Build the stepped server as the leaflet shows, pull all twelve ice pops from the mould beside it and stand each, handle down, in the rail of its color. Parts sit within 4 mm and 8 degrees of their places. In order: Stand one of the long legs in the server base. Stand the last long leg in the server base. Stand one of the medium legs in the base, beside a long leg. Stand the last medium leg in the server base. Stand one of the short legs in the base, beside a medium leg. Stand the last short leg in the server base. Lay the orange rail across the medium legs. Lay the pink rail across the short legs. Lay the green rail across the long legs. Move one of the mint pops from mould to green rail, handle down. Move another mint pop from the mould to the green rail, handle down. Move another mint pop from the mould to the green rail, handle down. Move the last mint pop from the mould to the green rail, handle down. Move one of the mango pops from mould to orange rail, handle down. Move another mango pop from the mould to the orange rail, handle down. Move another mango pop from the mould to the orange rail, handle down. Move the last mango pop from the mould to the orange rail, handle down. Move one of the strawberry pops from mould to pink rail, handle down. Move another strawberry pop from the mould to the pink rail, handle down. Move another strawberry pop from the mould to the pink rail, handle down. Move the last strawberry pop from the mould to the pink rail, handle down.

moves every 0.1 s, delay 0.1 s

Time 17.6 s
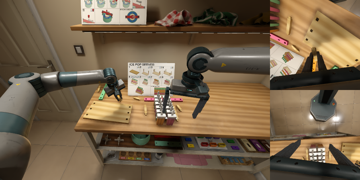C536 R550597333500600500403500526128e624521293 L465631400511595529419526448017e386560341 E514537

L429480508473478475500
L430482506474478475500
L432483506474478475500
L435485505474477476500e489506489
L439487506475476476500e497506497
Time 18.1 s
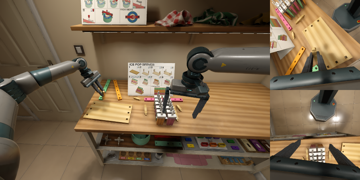C536 R550597333500600500403500526128e624521293 L435624404542591499451522415017e369561329 E514537

L442490506476477477500
L451497505480480481500
L463504503484484485500
L479513501490490492500
L491516500
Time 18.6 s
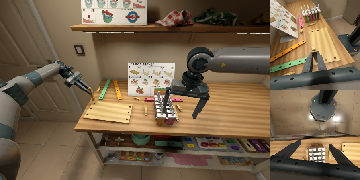C536 R550597333500600500403500526128e625521292 L413622407569572490483502401017e370565328 E514537

L499513499
hold
hold
hold
hold
hold
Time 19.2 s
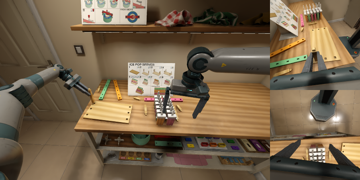C536 R550597333500600500403500526128e624521293 L411627407570571490486500401017e371568330 E514537

hold
L502498498
hold
L502498498
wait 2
L501499498500500499500
L502500498
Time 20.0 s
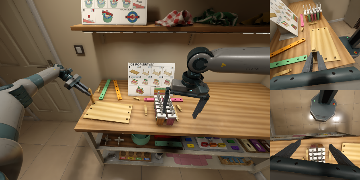C536 R550597333500600500403500526128e624521293 L412627407570571490486500401017e371568329 E514537

L502502499
L502503499
L502504499500501499500
L502504498
L502504498
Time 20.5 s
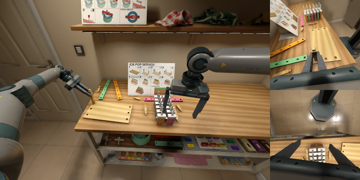C536 R550597333500600500403500526128e624521293 L412628408571570489485500401017e372569330 E514537

L501505498
L501505498
L501505498
L501504498
L501503498
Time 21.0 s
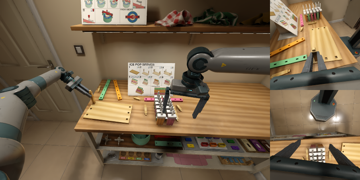C536 R550597333500600500403500526128e624521293 L412631408571570489485500401017e373570331 E514537

hold
L501504498
hold
hold
R502501501500503502460 L501503498500500501519
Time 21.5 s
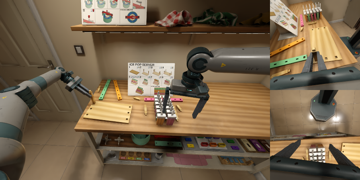C536 R550597333500600500403500526128e624521293 L412631408571569489485500401017e374571332 E514537

R504502503499508505460
R508504506497515511460 L501500499
R511505508496522517460 L499495499
R514507510496529521467 L495490498
R516509512495532523500 L491485499
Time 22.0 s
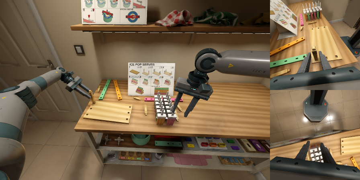C536 R552599335486599498411489543037e630526289 L412632408571570489485500401036e374571331 E514537

R518511516495534523500e535533468 L482477500501500501500
R521515518495535523500e532534467 L477473502501500504500
R528522520495537521500e530533465 L479478502502500511500
R535530520494538518500e528534464 L485489500503500518500
R544540522494538515500e523532467 L490498499504500527500
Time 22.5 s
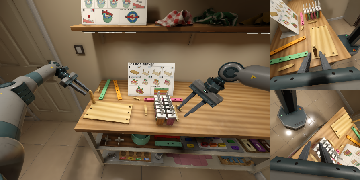C536 R561606343455589506452470582037e645540275 L404624409566575490485500401036e374566332 E514537

R549548523493537512500 L492501499504500531500
R553554523493535508500 L494501500504500528500
R555558522493533504500 L496501500503500521500
R555560521493533502500 L497500500
R552559522493533502500 L498500499501500505500
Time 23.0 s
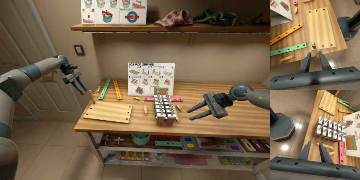C536 R582627353450584523505476597037e652553263 L400624409533594495485500401036e368558328 E514537

R544553523495535503500e500518499 L499499499
R533545524496537505500e498513503
R515530523499537507500
R501517522502535509500
R487504519504531510500e497505505
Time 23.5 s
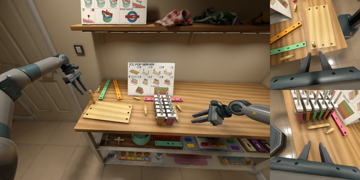C536 R597647363461583541555486582037e653560262 L400624409531595495485500401036e367557328 E514537

R479494516506527510500e498511502
R472487514506525510500e498521500
R469484513507524510500e497537497
R466482514508526511500e492551499
R464480516509528512500e487558502
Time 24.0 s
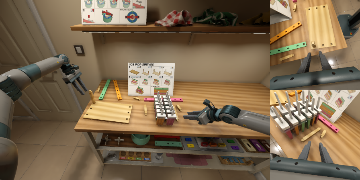C536 R587645370469574561584491554037e652566262 L400624409531595495485500401036e368557328 E514537

R466483515510527512500e482554508
R470488514509524511500
R480500509507517507500
R490509504504509504500
R498512500
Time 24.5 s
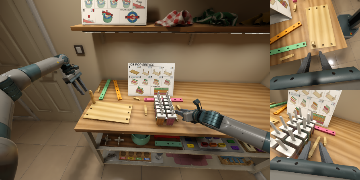C536 R575641376483562576598500522037e646588264 L400625409531595495485500401036e368557328 E514537

hold
hold
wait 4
R501499498
R501498498
hold
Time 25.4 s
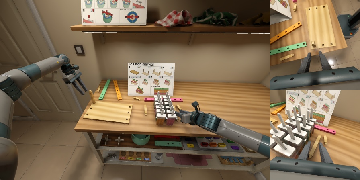C536 R574644376484561577598500521037e644591264 L400624409531595495485500401036e368557328 E514537

hold
hold
R500504499
R499509500
R499517500
R499520500500499500500
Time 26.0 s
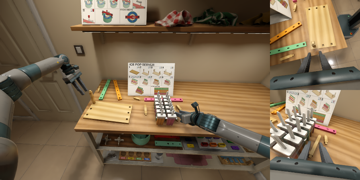C536 R574645376483561577598500521037e644592264 L400624410531595495485500401036e368557328 E514537

R500520499
R500516499e496506502
hold
hold
R500500499
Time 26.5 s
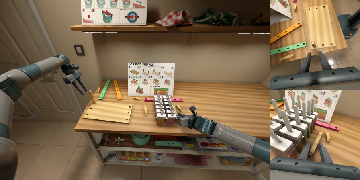C536 R574653377483562577598500522037e643596263 L400624409531595495485500401036e368557328 E514537

hold
R501499499500500500463
R501499499
hold
hold
hold
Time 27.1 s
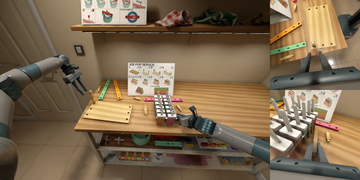C536 R574653377483562577598500522016e643596263 L400624410531595495485500401036e368557328 E514537

hold
R500491499
R502482499
R509471499500501497500
R521467499500502493500
R542466500499504485500e511470502
R561469501498506478500e512465502
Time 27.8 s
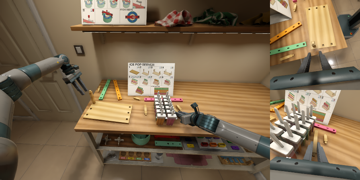C536 R576645377486562577598497521016e645591264 L400625409531595495485500401036e368557328 E514537

R569469500498507475500e511465501
R564468497497508477500
R542463492498508486500
R516460488498508496500
R482456490500504508500
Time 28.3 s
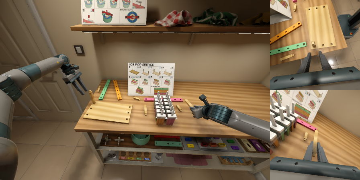C536 R601632376512565575594468512016e649578263 L400624409531595495485500401036e368557328 E514537

R456455494501499516500e498487510
R438458501503493522500e496490512
R433464505504489523500
R444474506504489520500
R461482505503492514500
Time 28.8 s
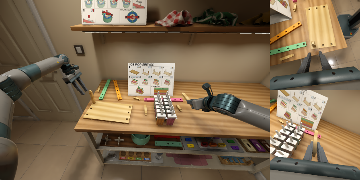C536 R584614375497565576598488514016e649573266 L400624410531595495485500401036e368557328 E514537

R479490502502495508500
hold
hold
hold
hold
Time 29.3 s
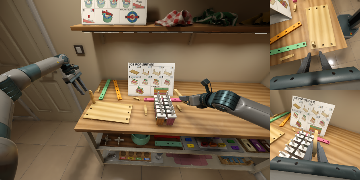C536 R574609376483562577598500522016e648574267 L400624409531595495485500401036e368557328 E514537

B503498504
B512492514
B525485527
B537478539
B544475547
